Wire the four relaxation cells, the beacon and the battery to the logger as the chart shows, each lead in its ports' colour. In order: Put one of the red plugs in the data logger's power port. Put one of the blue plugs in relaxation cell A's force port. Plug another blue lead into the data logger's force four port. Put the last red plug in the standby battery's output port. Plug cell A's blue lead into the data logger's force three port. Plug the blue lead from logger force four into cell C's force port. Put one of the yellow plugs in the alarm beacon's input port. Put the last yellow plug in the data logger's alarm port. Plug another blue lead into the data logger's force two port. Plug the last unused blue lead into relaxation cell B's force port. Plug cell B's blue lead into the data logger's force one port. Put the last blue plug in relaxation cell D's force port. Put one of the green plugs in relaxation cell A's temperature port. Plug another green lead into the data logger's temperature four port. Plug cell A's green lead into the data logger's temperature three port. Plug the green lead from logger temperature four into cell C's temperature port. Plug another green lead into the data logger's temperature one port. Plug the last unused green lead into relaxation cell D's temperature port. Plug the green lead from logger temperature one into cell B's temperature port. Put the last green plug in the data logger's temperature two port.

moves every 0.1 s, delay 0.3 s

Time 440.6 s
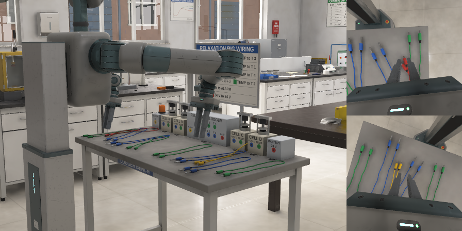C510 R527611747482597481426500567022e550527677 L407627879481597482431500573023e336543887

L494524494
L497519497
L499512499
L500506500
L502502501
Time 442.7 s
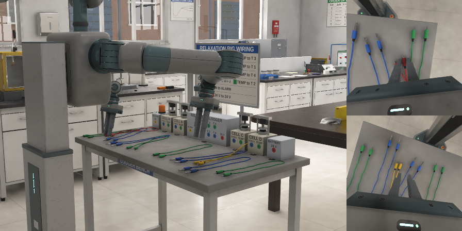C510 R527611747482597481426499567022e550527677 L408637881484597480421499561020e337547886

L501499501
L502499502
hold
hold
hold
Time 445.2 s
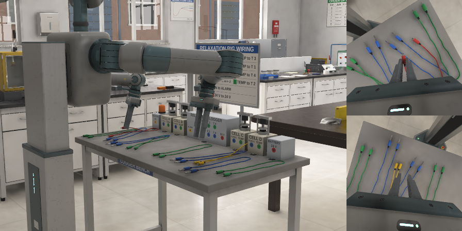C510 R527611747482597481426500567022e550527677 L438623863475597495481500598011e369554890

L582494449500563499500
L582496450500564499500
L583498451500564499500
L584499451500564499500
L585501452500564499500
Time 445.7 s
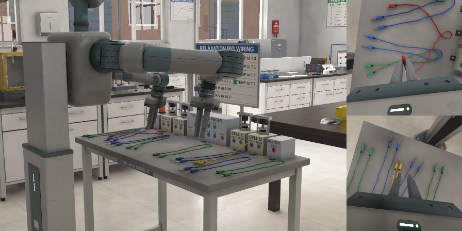C510 R527611746482597481426499567022e550527677 L472620842479596517564500577011e414546883

L585502453500564499500
L585505455500563499500
L586507458499561499500
L583509463499556499500
L579511469499550499500
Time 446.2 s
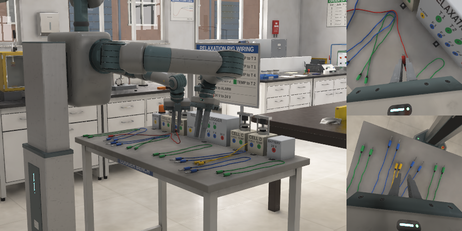C510 R527611746482597481426499567022e550527677 L506621823499596527600501499011e443542864

L571512479499541498500
L562512488499533498500
L550510499500524498500
L539508507500516498500
L527506510
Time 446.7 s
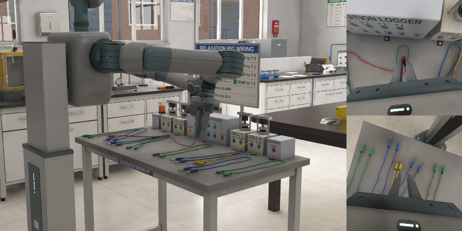C510 R527611746482597481426499567022e550527677 L535624810514597521578502437011e459540846

L516504510
L508501507
hold
L500499502
hold
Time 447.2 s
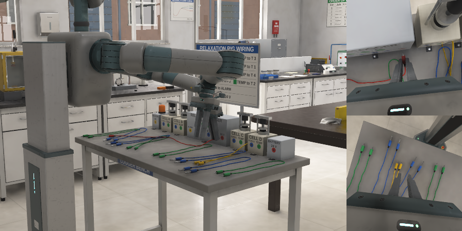C510 R527611746482597481426499567022e550527677 L552628811520597517562501421011e464542837

hold
hold
hold
L498499501
L497499502
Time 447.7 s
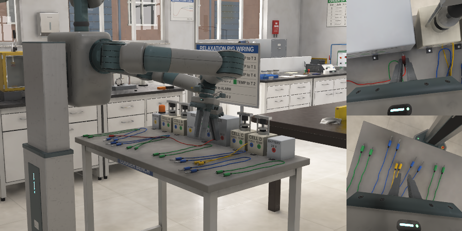C510 R527611746482597481426499567022e550527677 L553628812520596517562500421011e464542837

hold
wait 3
L503498502500501500500
L507497504
L509497504
L507498504
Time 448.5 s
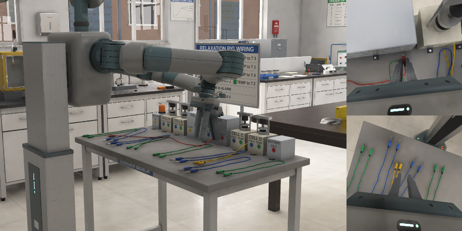C510 R527611746482597481426499567022e550527677 L552628812520596517562500421011e463542837

L505498504
L504498505
L503498505
L503498504
hold
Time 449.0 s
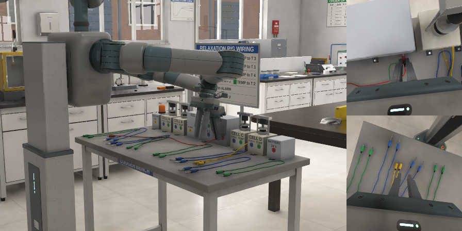C510 R527611746482597481426499567022e550527677 L555628813520597516561501421012e465542835

hold
R499499500
hold
L503498504
L504498505
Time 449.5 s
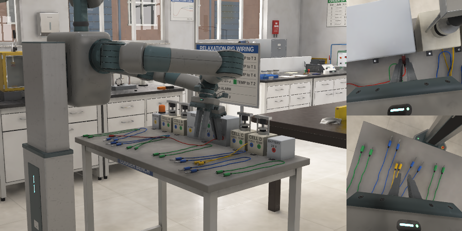C510 R527611746482597481426499567022e550527677 L555628814519597516561501421012e465542834

L507499506
L509499509
L510499509
hold
L505499506
L501499503
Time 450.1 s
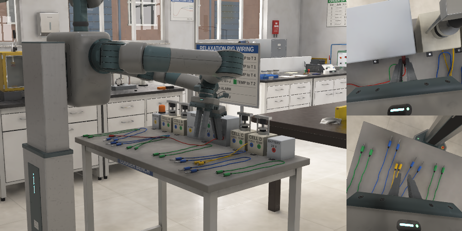C510 R527611746482597481426499567022e550527677 L556628814519597516561501421012e466542833

L499499501
hold
hold
L499498501
hold
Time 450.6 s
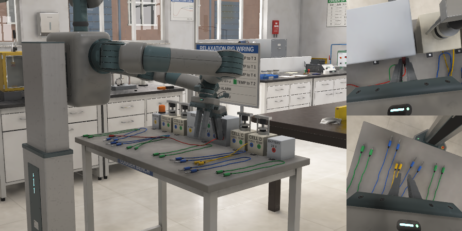C510 R527611746482597481426499567022e550527677 L556628815519597516561501421012e465542833

hold
L499498501500500499512
R498500499500501499500
R498501497500502499500 L498494499
R498502494 L495490498
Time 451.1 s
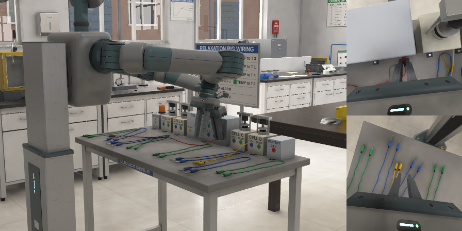C510 R527611746482597481426499567022e550527677 L556628815520597516561501421012e465542834

R498503492500503500500 L490481497500498500500
R497504490500504500500 L482474497500495500500
R495506489500505500500 L468470499500489500500
R492508489500505500500 L453470502500481500500
R488510492500506500500 L435475509500470500500
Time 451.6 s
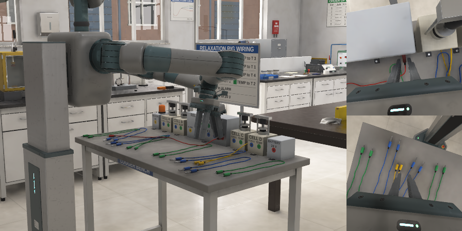C510 R527612744482597482428500569022e549527675 L555625814521596516562500421024e465541836

R485511495500506500500 L421481515500459500500
R484510499500507500500 L412488521500449500500
R483509502500507500500e500505505 L408493524499440501500
R483508505500507500500 L406498526499434501500e465515537
R482508507500507500500 L405501527500429501500
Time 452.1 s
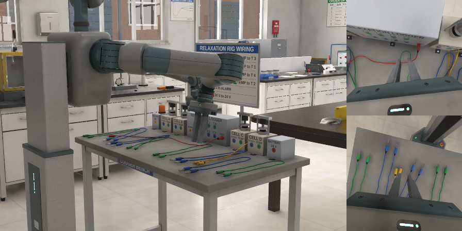C510 R523616741481597483433500575022e548529671 L533615816515596523585499448024e457534850

R482508508500507500500 L403503528500427501500
R482507509500507500500 L403504528500426501500e448514542
R482506510500506500500 L402506528500426501500e439508545
R482506511500506500500 L403507528500425502500e429508546
R482507511500507500500 L402508529499425502500e417510545
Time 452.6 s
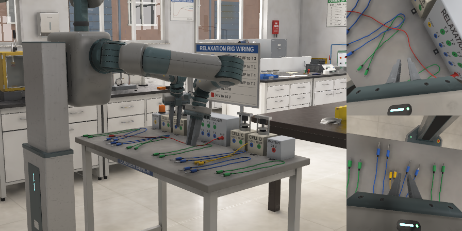C510 R518619743479597485440500580022e549532673 L501614826494597525596499527024e442538866

R483507511500507500500 L403509529499425502500
R483507511500507500500 L405511529500426501500
R484506510500506500500 L408512528500427501500
R486506509500506500500 L416513526500431501500
R488507508500505500500 L426513524500437501500
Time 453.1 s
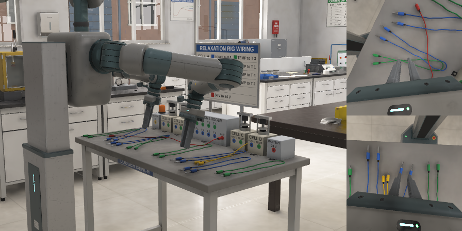C510 R510623747478597487449500586022e549535677 L459617838476597505517500599024e412542885

R491507506500504500500 L440513520500447501500
R494506504501503500500 L453514516500457501500
R497505502 L468513511500469500500
R498503500500502500500 L480511506500479500500
R499502499500501500500 L490507503500488500500
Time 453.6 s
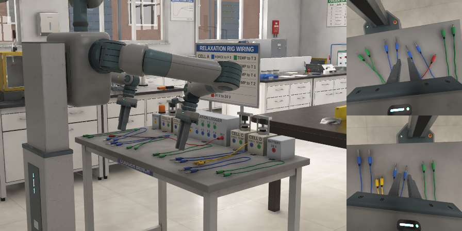C510 R505626751477597488455500589022e549538681 L429623848481597484434500576024e368544893

hold
hold
hold
hold
hold
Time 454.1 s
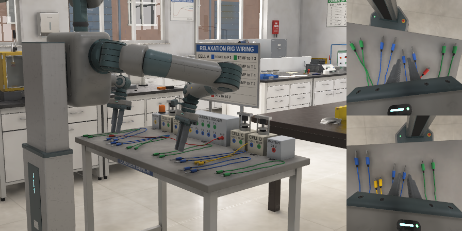C510 R505627751476597489457500590022e549539682 L422627851485597479418500557024e353543891

hold
L500500498
L501500497
hold
L500499498
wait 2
R499509500e500502504 L500509499
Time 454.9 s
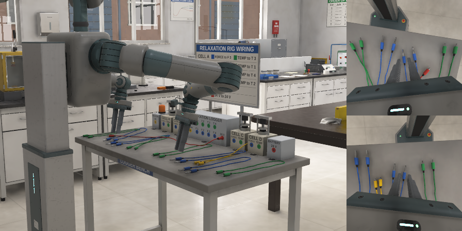C510 R505627751476597489457500590022e549539682 L423627851485597479418500557024e354543891

R500518500500501500500 L500518498
R500525499 L500525498
R500525499 L500524499
R499519499 L500519499
R499512499 L500512499
R500506499 L500506499
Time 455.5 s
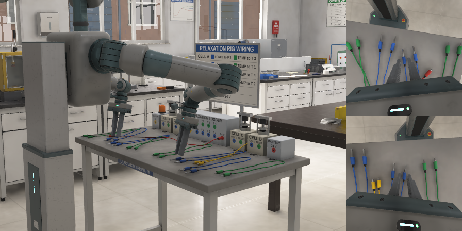C510 R505633752476596489458500591022e549541683 L423633850485597479418500557024e355545891

hold
hold
R499500499500500500478 L499500499500501500477
hold
hold
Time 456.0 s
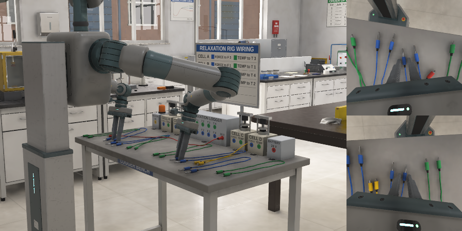C510 R505637751476597489458500591022e548544683 L423637850485597479418500557024e355548890

hold
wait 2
R500497500 L499497499
R500494500500499500500 L500495500
R500489501500495500500 L501489501500504500500
R501484503500490500500 L502484502500510500500
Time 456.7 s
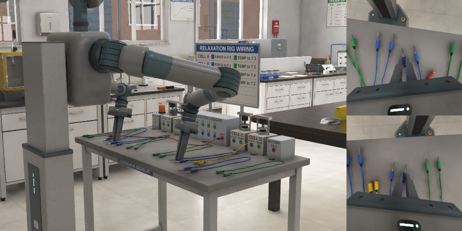C510 R505637751476597489458500591011e548544683 L423637850485597479418500558012e355548890

R502479507500482500500 L504479505500519500500
R505475513500474500500 L508475510500527500500
R507473521500463500500e505480542 L513473517500538500500
R510473530500454500500 L518473524500547501500
R513476537500445499500 L523475530500556501500
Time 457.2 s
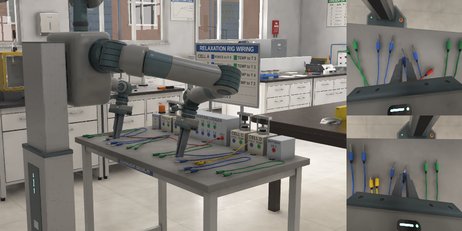C510 R505633752477597487449500586011e549542685 L423633851483597481424500565012e357546891

R515479542500439499500 L527478534500563501500
R517483545500434499500 L530483537500567500500e537486503
R518487547500432500500 L531486539501569500500
R519491548500432500500e489482555 L531490540501570500500
R519494549500432500500 L532493540501571500500
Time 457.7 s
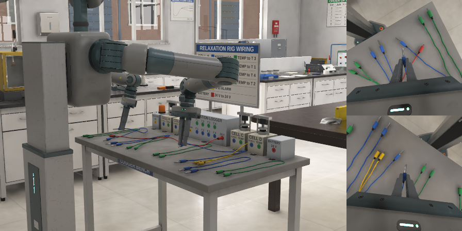C510 R509624763488597477412500547011e549534706 L430624859475597492471500596012e369543893

R520497548501431499500 L533497540500571500500
R521499548501431499500 L534500539500571500500
R522502547501431499500 L534503539500571500500e497488502
R523505547500431499500 L534505538501570500500
R524507546500433500500 L534507537501569500500
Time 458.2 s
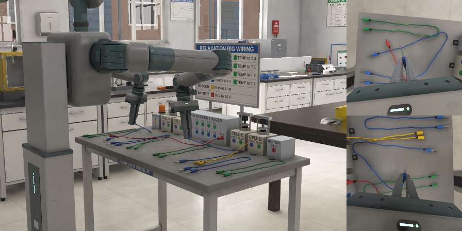C510 R517620784513597478414499448011e545528727 L444620877481597517569500572012e378538894

R525509544500435500500e497495505 L534509535500567499500e492490502
R525511541501439500500 L533510533500563499500e496492501
R526512537501444500500 L533511532500557499500e499493501
R526511532501452499500 L530510528501549499500
R525510527501461499500 L528509523501540499500
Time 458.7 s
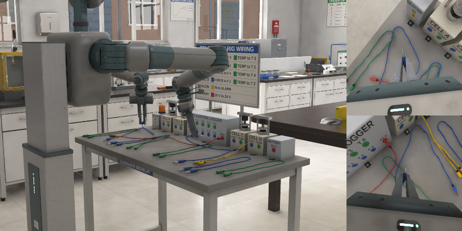C510 R526622803525597497491499400011e543525734 L457623893503597525599501485012e376533894

R522507521501471500500 L524506519501529499500
R519505516501481500500 L519504515501520500500
R514502511501489500500 L513502510500511500500
R510501507 L509500506
hold
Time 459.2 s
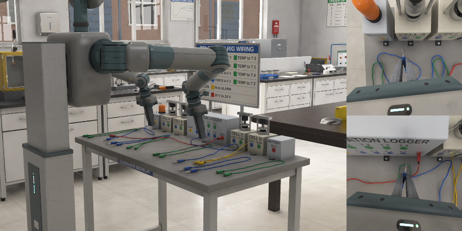C510 R536627817522597513553500415011e543525733 L470627904518597518569500427012e377532894

hold
R500499499
hold
hold
L500499499
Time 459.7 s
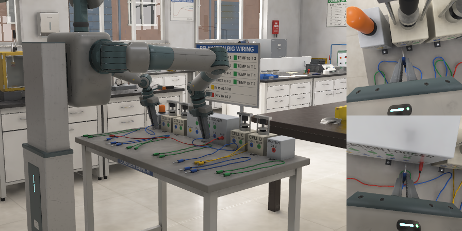C510 R541628820521597516561500421011e543526733 L473628907520597516561500421012e380533894

hold
R501499500 L502499499
R504500503 L506498501
R507500506 L510498503
R509500507 L511499504
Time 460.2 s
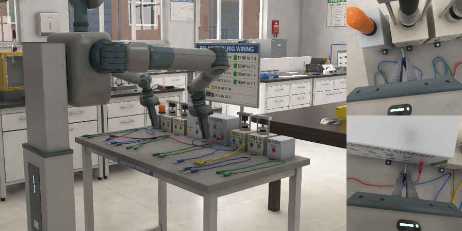C510 R541628820521597516561500421011e543526733 L473628907520597516561500421012e380533894

R510500507 L510499505
R511499507 L511499506501500499500
R512499508 L512498508
R515499509 L514498510
R515499509 L515498511
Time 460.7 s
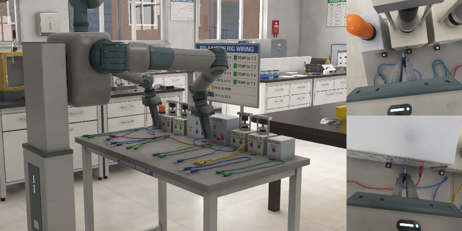C510 R543628822520597516561500421011e542527735 L476628908520597515561500421012e383533894

R516499510501500499500 L515498512
R515499509 L515498511
R514499509 L513499510
R510499506 L508499506
R502499500 L501498501
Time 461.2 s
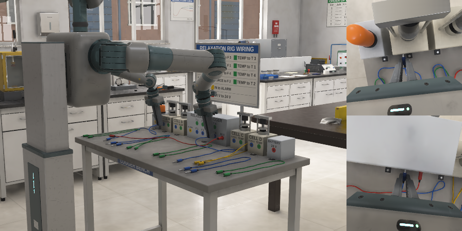C510 R547628825519597515561500421011e541528738 L480628911519597515561500421012e388534893

R498499497 L498498499
R498499496 L498498498
hold
hold
hold
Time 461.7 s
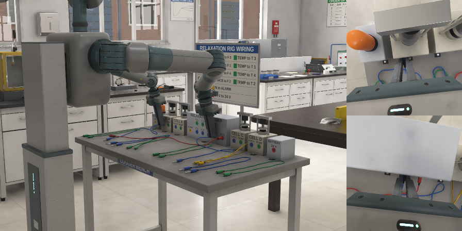C510 R549628827520597516561500421011e541529738 L482628913520597515561500421012e389534893

R499499497500500500512 L499498499501500500512
hold
hold
hold
hold
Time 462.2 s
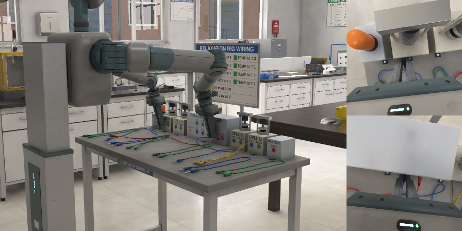C510 R549628827521596517561501421011e541528737 L482628913520597516561500421023e388534893

L500499498
hold
R499496498 L499497498
R498493497 L498492497
R495485494500502500500 L494484495500499500500
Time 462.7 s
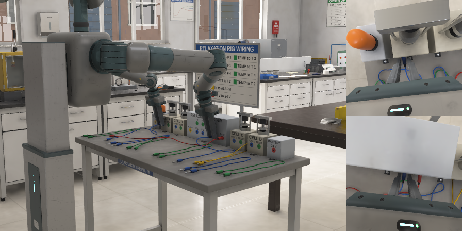C510 R548628826521596517561500421023e541528737 L482628913520597516561501421024e388534893

R491478491500504500500 L490476492500498500500
R486471483500510500500 L479470489500493500500
R480467473500517500500e506475489 L466467486500488500500
R478467458500528500500e507473483 L450470487500480500500e478487504
R477471443500538500500e508476478 L435475489500473500500e449485503
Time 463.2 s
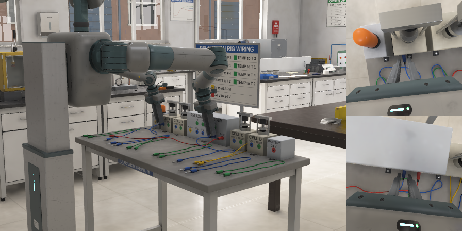C510 R547625825521596516560500420023e542526736 L480625912520597516562500421024e386532894

R480477431500549501500e509482473 L424483494500466500500
R484482424499558501500 L417489499500460499500
R489486420499565501500 L415494504499455500500
R493489419499568501500 L415498509499452500500
R497491418499569501500 L415501513500451500500
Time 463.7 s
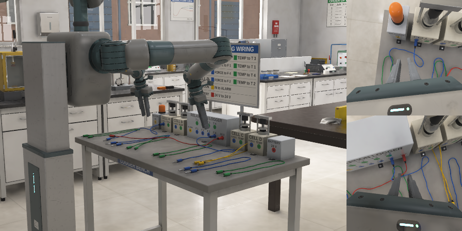C510 R539612806526596506517501401023e545516728 L457613908514596522584500446024e368526895

R499493417499570501500e509501452 L416502515500451501500
R501494416499570501500e508501444 L416503517500451501500
R503495416499570501500e506502436 L417503518500451501500
R505496417499570501500e503504429 L417505520500452500500
R507498418499570501500e499505421 L419506521500452500500
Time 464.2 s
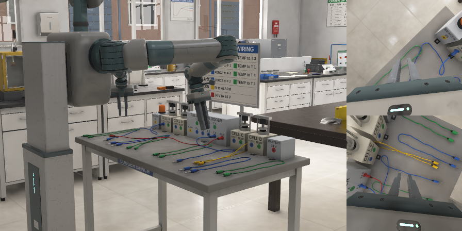C510 R537608774519597483431501428023e549514712 L424613913498597526600499509024e345525892

R508500423499567501500e494507420 L424508521500453501500
R508502430499563501500e490507424 L431509520500456501500e475498489
R507505441499555501500e488507435 L442510518500462501500
R507506453499546500500 L454511515501468500500
R505508466499535500500 L467512510501476500500
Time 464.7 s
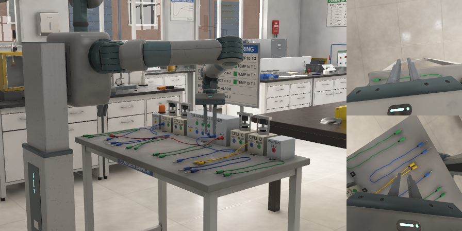C510 R539607743496597476401500515023e550515682 L392616921483597518572500569024e326525886

R503509479499524500500 L479511507501483501500
R501507489500514500500 L489508503500490501500
hold
hold
R500500498
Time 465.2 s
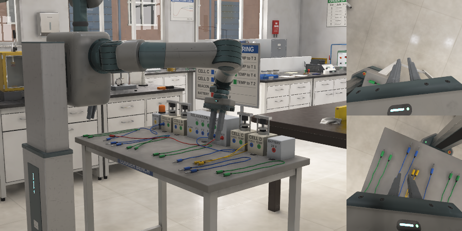C510 R541610727483597481424500565023e546518660 L376621926476597511541500591024e321525883

hold
hold
hold
hold
B500496500
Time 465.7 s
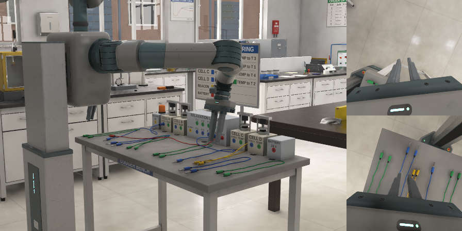C510 R542611726483597481426500567023e545519658 L376622927476597510539500592024e321525883

B500486500
B500473500
L502496496501500500500 B500461500
B500451500
B500444499
B500439499
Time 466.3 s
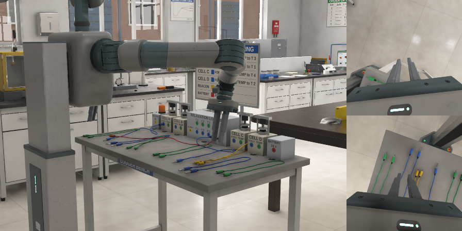C510 R546611721483597481426500567023e549519654 L380623921476597509539501592024e325525879

B500437500
B500437500
B500440499
B500446499
B500454500
